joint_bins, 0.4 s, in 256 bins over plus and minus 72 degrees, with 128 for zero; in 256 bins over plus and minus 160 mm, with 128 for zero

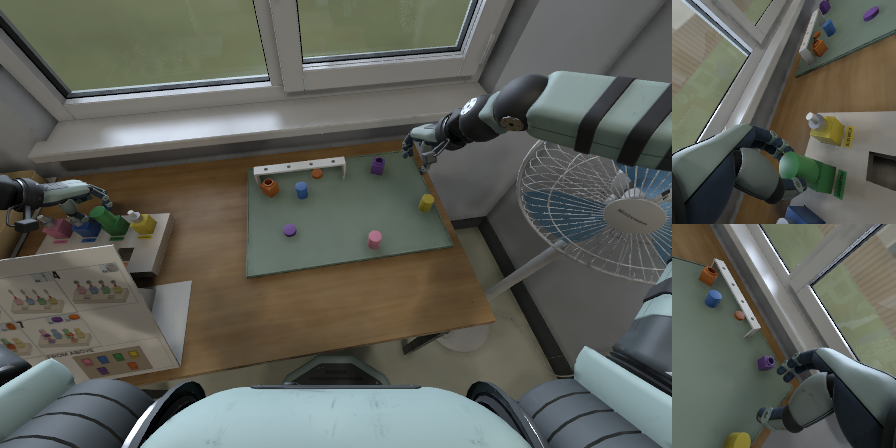R joints 129 38 46 99 36 -4 -51, 577 -182 954, 1 0 -100, 91 41 1, 46, tips 12 10 104, 20 69 106, 5 69 105, -9 33 55. L joints 132 60 -8 61 -13 -46 -74, 493 568 871, 0 -1 -100, -90 45 0, 28, tips 11 -18 105, 20 -59 105, 5 -58 105, -9 -36 47. Torso joints 679. Base. Head 0 57. Camera 124 2 1398, 54 0 -84, 0 -100 0

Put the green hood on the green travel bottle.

128 128 128 128 128 128 128 146 128 128 128 128 128 128 128 128 128 128 128 128 130 128 127 129 128 128 128 101 128 131 128 128 126 128 128 126 128 128 128 128 128 128 128 128 128 128
